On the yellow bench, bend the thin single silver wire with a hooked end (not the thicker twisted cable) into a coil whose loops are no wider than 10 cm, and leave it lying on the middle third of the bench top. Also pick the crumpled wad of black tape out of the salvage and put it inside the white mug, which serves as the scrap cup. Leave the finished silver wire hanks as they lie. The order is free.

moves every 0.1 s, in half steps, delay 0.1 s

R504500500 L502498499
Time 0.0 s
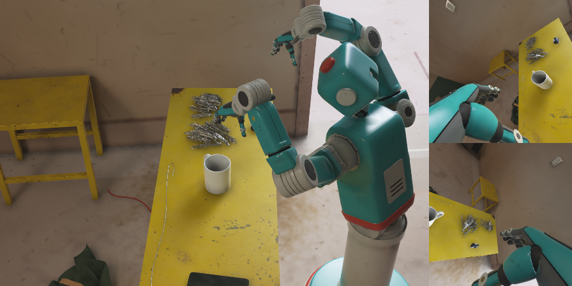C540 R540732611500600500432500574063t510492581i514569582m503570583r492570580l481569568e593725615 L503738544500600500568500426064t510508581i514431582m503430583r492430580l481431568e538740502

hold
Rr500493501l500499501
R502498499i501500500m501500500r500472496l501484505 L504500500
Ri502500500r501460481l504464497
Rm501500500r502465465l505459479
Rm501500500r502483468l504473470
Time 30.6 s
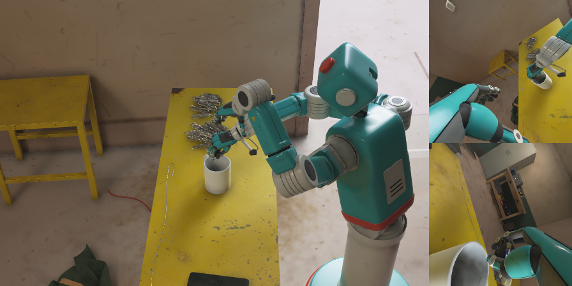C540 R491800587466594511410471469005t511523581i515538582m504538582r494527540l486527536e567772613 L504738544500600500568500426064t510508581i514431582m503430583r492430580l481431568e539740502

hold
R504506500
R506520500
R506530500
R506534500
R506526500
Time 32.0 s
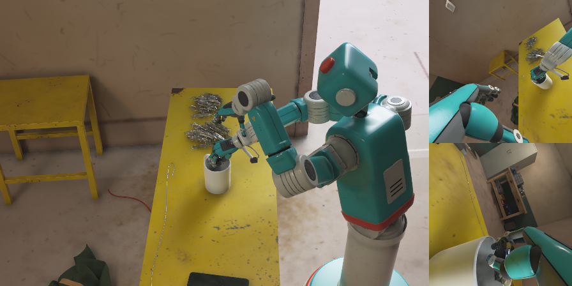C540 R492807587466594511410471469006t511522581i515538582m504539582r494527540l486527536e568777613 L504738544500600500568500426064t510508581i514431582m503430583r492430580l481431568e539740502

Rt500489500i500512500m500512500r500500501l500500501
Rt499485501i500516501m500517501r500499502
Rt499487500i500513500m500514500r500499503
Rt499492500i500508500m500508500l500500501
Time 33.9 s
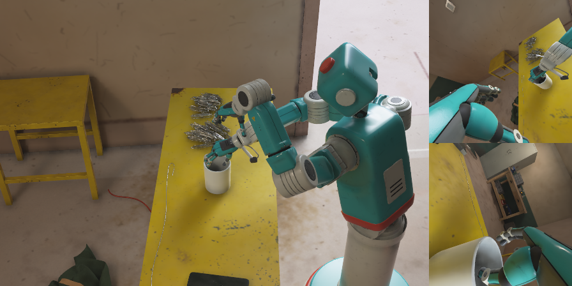C540 R492807587466594511410471469042t510505582i515557583m504557583r494526543l486526539e568776613 L504738544500600500568500426064t510508581i514431582m503430583r492430580l481431568e539740502

R508474499499502498500
R512478502496506491500
R520486507492512482500
R528494510488516477500
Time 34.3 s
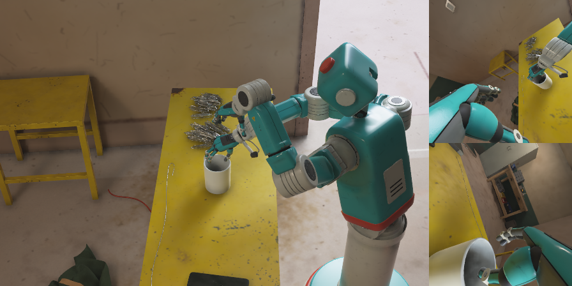C540 R493803587471595510407475472042t510505582i515557583m504557583r494526543l486526539e568774614 L504738544500600500568500426064t510508581i514431582m503430583r492430580l481431568e539740502

R531500511486518473500
R528502510489518474500
R527502508490516476500
R523500508491512480500e500490500
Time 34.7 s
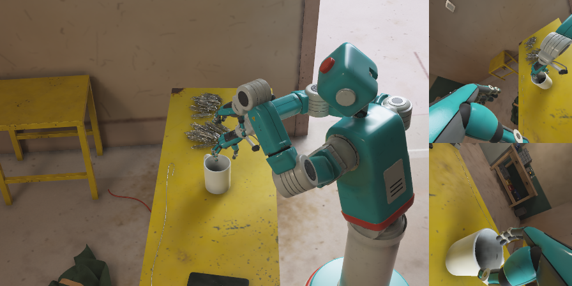C540 R499803589490599504401491486042t510505582i515557583m504557583r494526543l486526539e568772615 L504738544500600500568500426064t510508581i514431582m503430583r492430580l481431568e539740502

R518500507494510485500e497486499
R512500503496506491500e499492498
R509500501e499498498
hold
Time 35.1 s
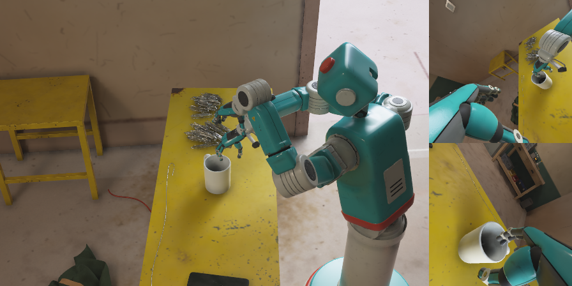C540 R502803590500600500400500492042t510505582i515557583m504557583r494526543l486526539e568770616 L504738544500600500568500426064t510508581i514431582m503430583r492430580l481431568e539740502

hold
hold
R503500501500500504500
R504502500498500512500
R504504500499500518500
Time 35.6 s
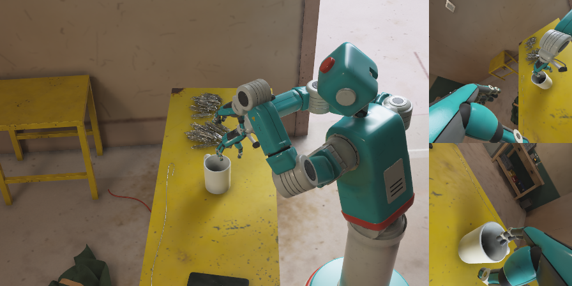C540 R502803590498600500400498492042t510505582i515557583m504557583r494526543l486526539e568770616 L504738544500600500568500426064t510508581i514431582m503430583r492430580l481431568e539740502

R506506500499500522500
R507508501498500525500
R507510501497500529500
R504512500497500529500
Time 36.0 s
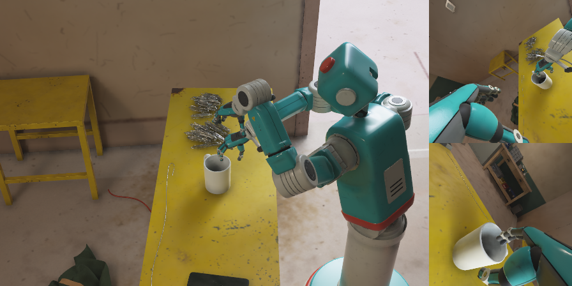C540 R502805590482598499402481492042t510505582i515557583m504557583r494526543l486526539e571773621 L504738544500600500568500426064t510508581i514431582m503430583r492430580l481431568e539740502

R504514500498500527500
R506520500500500520500
R506526498498500512500
R502526499
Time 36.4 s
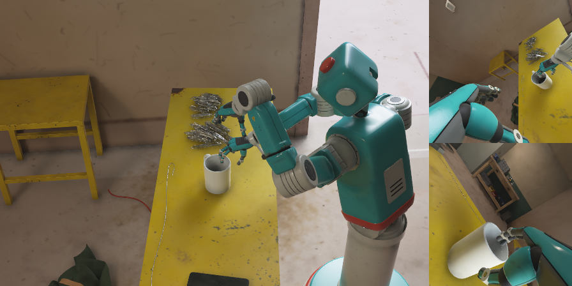C540 R502809590465594497407465492042t510505582i515557583m504557583r494526543l486526539e575779625 L504738544500600500568500426064t510508581i514431582m503430583r492430580l481431568e539740502

R502524499
R503520501
R503514501
hold
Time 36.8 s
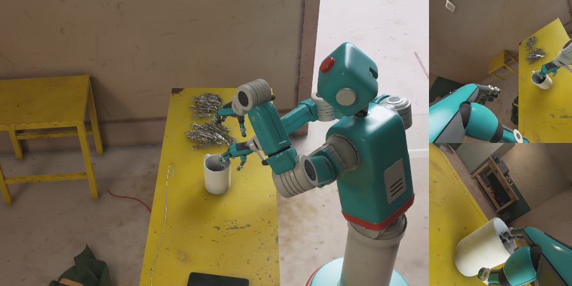C540 R502814590464593497407464493042t510505582i515557583m504557583r494526543l486526539e575783624 L504738544500600500568500426064t510508581i514431582m503430583r492430580l481431568e539740502

R504502498
hold
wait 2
Rt500505500i500495500m500495500
hold
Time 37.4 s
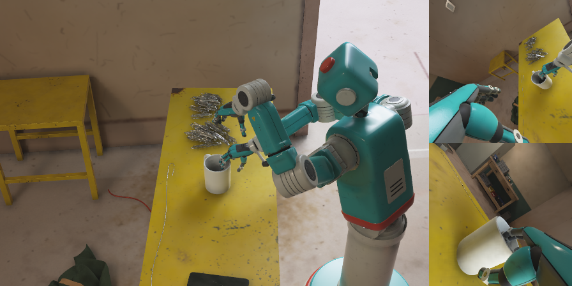C540 R502815590465593497407464493042t510505582i515557583m504557583r494526543l486526539e576784624 L504738544500600500568500426064t510508581i514431582m503430583r492430580l481431568e539740502

Rt500505500i500495500m500495500
Rt500505500i500495500m500495500
Ri500495500m500495500
Rt500504500i500495500m500495500
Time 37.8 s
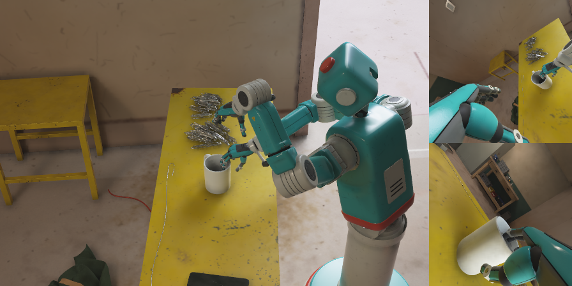C540 R502815590465593497407464493030t510510582i515551583m504551583r494526543l486526539e576784624 L504738544500600500568500426064t510508581i514431582m503430583r492430580l481431568e539740502

Rt500504500i500495500m500495500
Rt500504500i500495500m500495500
Rt500504500i500495500m500495500
Rt499505500i500495500m500495500
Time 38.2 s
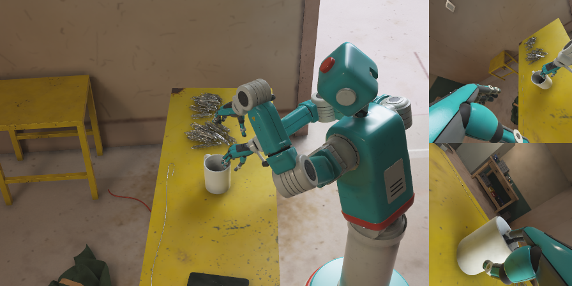C540 R502815590465593497407464493019t510515582i515545583m504545583r494526543l486526539e576784624 L504738544500600500568500426064t510508581i514431582m503430583r492430580l481431568e539740502

Rt499505500i500495500m500495500
Rt500505500i500495500m500495500
Rt500505500i500494500m500495500
Rt500505500i500499500m500499500
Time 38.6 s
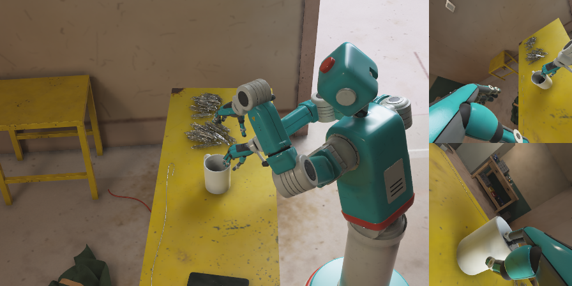C540 R502815590465593497407464493009t510521582i516540583m504539583r494526543l486526539e576784624 L504738544500600500568500426064t510508581i514431582m503430583r492430580l481431568e539740502

Rt500505500
Rt500505500
Ri500497499m500498499
Rt502514494i499491497m499492497r500501499l500500499
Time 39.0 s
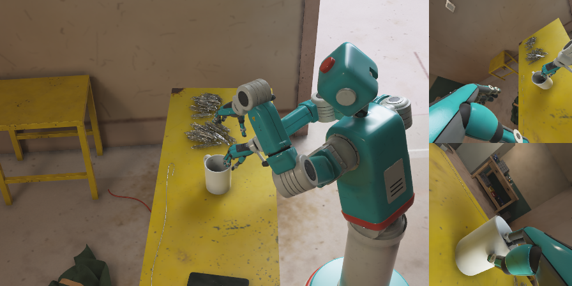C540 R502815590465593497407464493003t510525583i516538583m504538583r494526543l486526539e576784624 L504738544500600500568500426064t510508581i514431582m503430583r492430580l481431568e539740502

Rt504525485i497485493m499486492r500500498l501500498
Rt505531477i496482490m499483489
Rt505530478m499484490r500500498
Ri496482491l500500498
Rr500500498
R502496499t505529479m498484489
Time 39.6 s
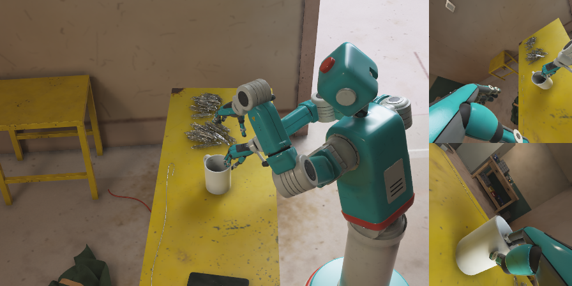C540 R502815590465594497407465493000t510528581i515536583m504536583r494527541l486526537e575784624 L504738544500600500568500426064t510508581i514431582m503430583r492430580l481431568e539740502

R500496500
Rr500500498l500500498
hold
hold
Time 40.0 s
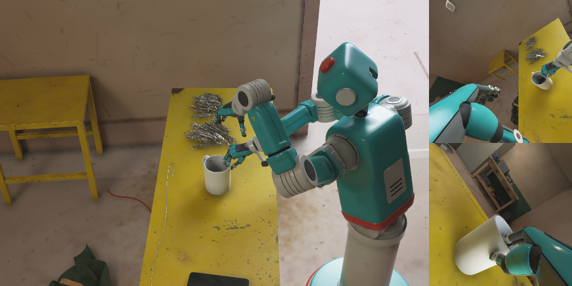C540 R502815590465594497407465493000t509528581i515535583m505536583r494526539l486526535e575784624 L504738544500600500568500426064t510508581i514431582m503430583r492430580l481431568e539740502

R504488500
R504476500e498482505
R509468505501502502500e500476511
R516466513501504502500
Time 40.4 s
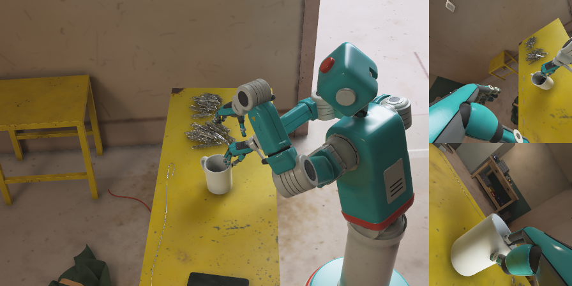C540 R502812590465594497407465493000t507528581i515534582m505537583r494526538l486526534e575782624 L504738544500600500568500427064t510508581i514431582m503430583r492430580l481431568e539740502

R530470531501508502500t510529479i497486492m498482487r499501499l500501500
R544480549501512502500i497489494m497480487
R557488563498516501500t515528480i498492495m497480485
R565494570498516501500
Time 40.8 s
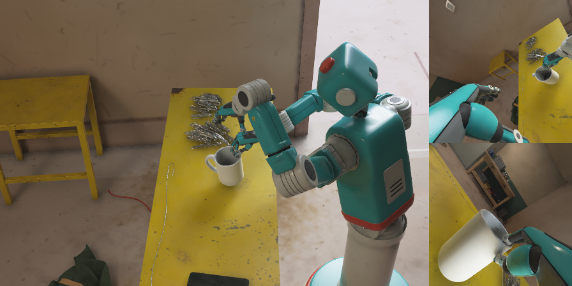C540 R509807598464593500407464499000t503529580i515530581m505538583r493527537l486526534e580780631 L504738544500600500568500426064t510508581i514431582m503430583r492430580l481431568e539740502

R566496574500518500500
R566496574500518500500t515528480m497479485r500501499l500501500e570496542
R561498576501520502500e569492536
R551498580501520502500t516528479i497490494m498479484
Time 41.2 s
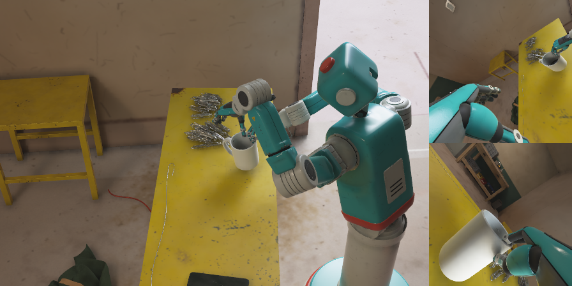C540 R522807614464593504407464511000t504529580i515531581m505538583r493528537l486527534e594780641 L504738544500600500568500426064t510508581i514431582m503430583r492430580l481431568e539740502

R539498588500520500500
R530500592500520500500
R522500588500520500500
R518500579500520500500
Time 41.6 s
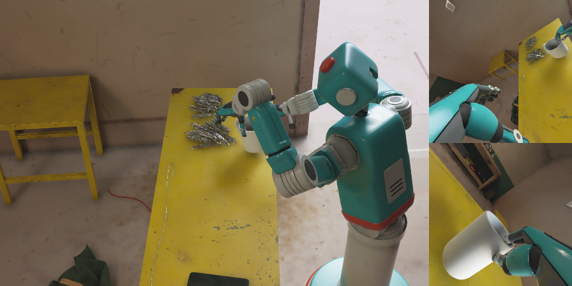C540 R530807635466593510410464526000t506529581i515533582m504538583r493528537l485527534e608779646 L504738544500600500568500426064t510508581i514431582m503430583r492430580l481431568e538740502

R515504561501516502500t515529479i496487493
R512512543501510502500
R508514525i496485492
R505512513500502500500
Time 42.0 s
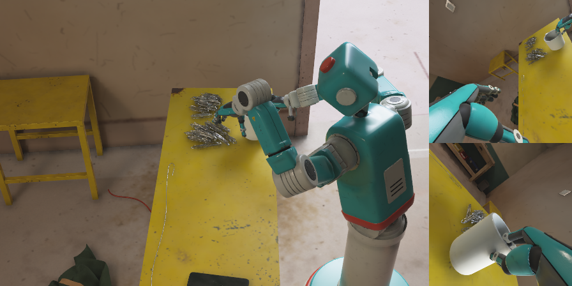C540 R532810645466593513413464533000t510528581i517535583m504536583r493528537l485527534e612779646 L504738544500600500568500426064t510508581i514431582m503430583r492430580l481431568e538740502

R504506505501502502500t510529478i495482490m499481486
R503502501t508529479m499484488
R502498499t503530479i496481489m499490493
Rt495526482i496483490m500499500
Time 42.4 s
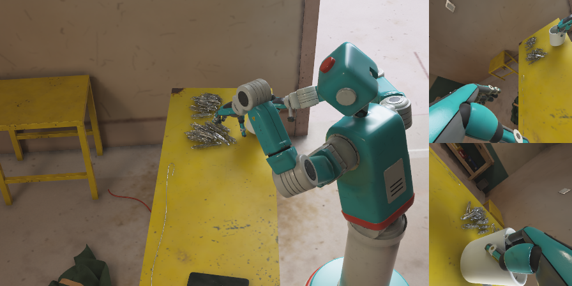C540 R532811646466593513413463534000t525534578i514531581m503522573r493528537l485527534e612780646 L504738544500600500568500426064t510508581i514431582m503430583r492430580l481431568e538740502

Rt490519487i498488493
R499498498501500497500
R497500497500500496500m500499500
R490504496500500494500
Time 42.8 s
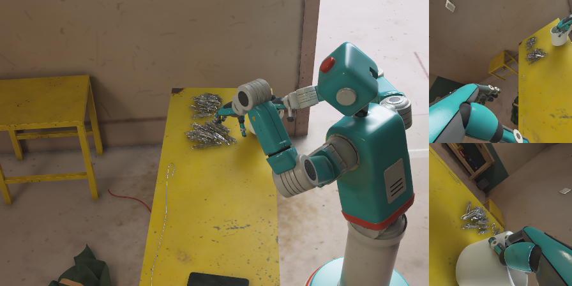C540 R532811645467593513413464534000t526538576i514529580m503524575r493528537l485527534e612780646 L504738544500600500568500426064t510508581i514431582m503430583r492430580l481431568e538740502

R485508495500500489500
R482508494501500487500e464488496
R481508495501500487500e461486495
R481508495498500486500
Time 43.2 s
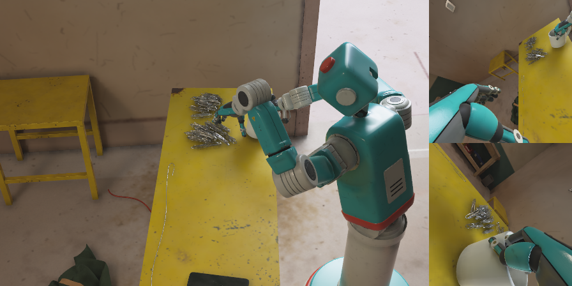C540 R528813645475596513410472534000t526538576i513529580m503522575r493528537l485527534e607779646 L504738544500600500568500426064t510508581i514431582m503430583r492430580l481431568e538740502

R482508494498500486500
R487508495499500487500
R492508497501500491500
R496508500500500494500
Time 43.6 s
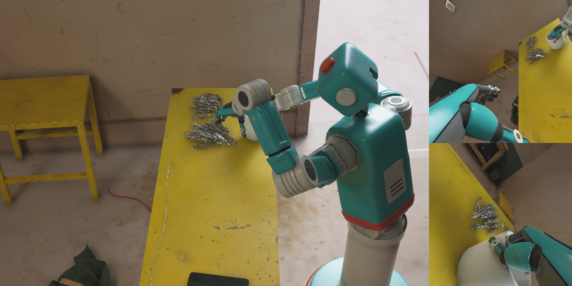C540 R525815644484598512408481534000t526539576i513529580m503522575r493528537l485527534e600777644 L504738544500600500568500426064t510508581i514431582m503430583r492430580l481431568e539740502

R498512501
hold
hold
R501508502t493516488i498490494
R502502499t491509495i500496498m500506504r500500501l500500501
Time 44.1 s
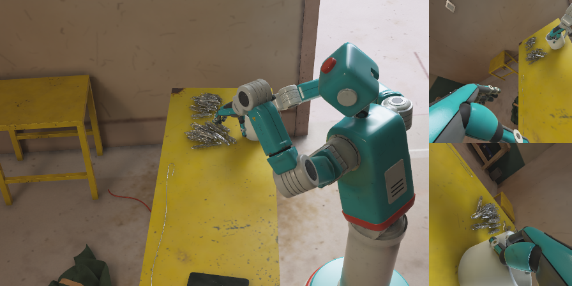C540 R524815644486598512408482534000t526539575i513528580m503522575r493528537l485527534e598777644 L504738544500600500568500426064t510508581i514431582m503430583r492430580l481431568e538740502

R502500499t491491504i502511503m501518507r500499504l500499502
R502500499t488476507i502519503m501525507r500498504l501499504
Rt486472506i501522502r500499505l500499502
R504500498t485472504i501522502m501513502l500500501
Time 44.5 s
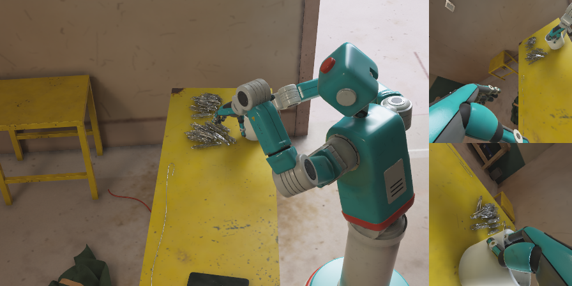C540 R524815644486598512408483534000t526532578i515532581m504537581r493527540l486527536e598776644 L503738544500600500568500427064t510508581i514431582m503430583r492430580l481431568e538740502

Rt485482499i500515499r500500503l500500501
R504496498t493497500m500503500
R502488499t498504500i500499500l501499502
R503478501t502506501i500495501l500500501
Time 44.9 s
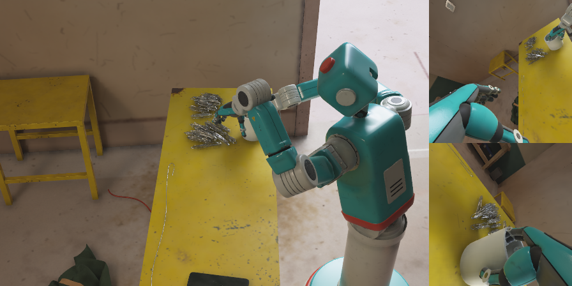C540 R524815644486598512408483534036t507507582i515556582m504550583r493527544l486526538e598776644 L504738544500600500568500427064t510508581i514431582m503430583r492430580l481431568e539740502

R504466500l500500501
R504456500t501502500
R503450497
R502444490t500502500
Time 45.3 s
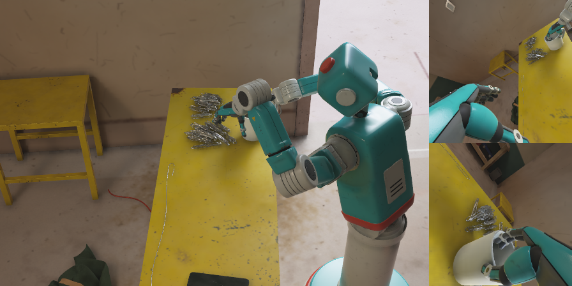C540 R524809644486598512408483534029t510511582i515550583m504550583r493527544l486526539e599773644 L504738544500600500568500426064t510508581i514431582m503430583r492430580l481431568e539740502

R503444477t500501500
R503450466
R502458464e489472494
R502464469
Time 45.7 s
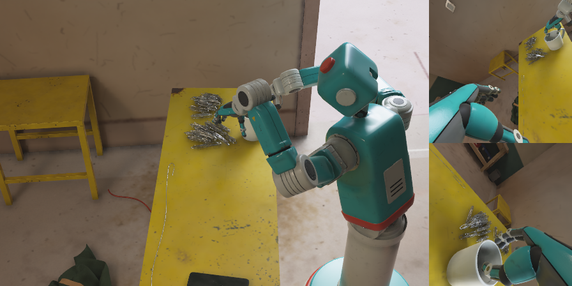C540 R524798640486598512408483534028t510512582i515550583m504550583r493527544l486526539e598768644 L504738544500600500568500426064t510508581i514431582m503430583r492430580l481431568e539740502

R502472475
R503480481
R502488490
R503494497
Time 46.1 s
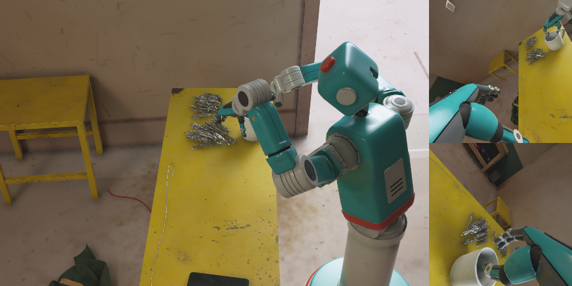C540 R524792634486598512408483534028t510512582i515550583m504550583r493527544l486526539e597764643 L504738544500600500568500426064t510508581i514431582m503430583r492430580l481431568e538740502

hold
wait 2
Lm500501500
Li499500500m500510500r500505501l500501501
Lt500500499i497500499m500531490r500525498l501513504
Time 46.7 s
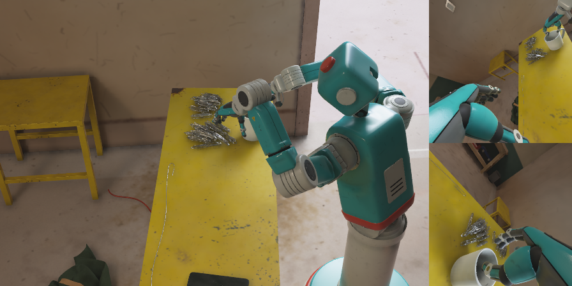C540 R524791634486598512408483534028t510512582i515550583m504550583r493527544l486526539e597763643 L504738544500600500568500426064t510508581i514431582m503431583r492430580l481431568e538740502

Lt500501498i497500498m501536477r501542480l504534499
Li497500498m502528469r502536467l505541481
Lt500501499m502513475r501519469l503529469
hold
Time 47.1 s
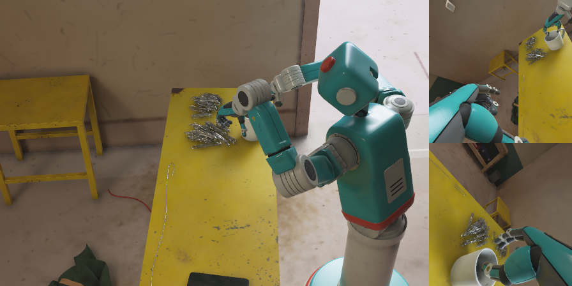C540 R524791634486598512408483534028t510512582i515550583m504550583r493527544l486526539e597763643 L504738544500600500568500426048t510508580i510432581m504469557r493473556l485471560e538740502

hold
Ll500499497
L502500499r500500498l500499498
L495504493504496498500l500500499
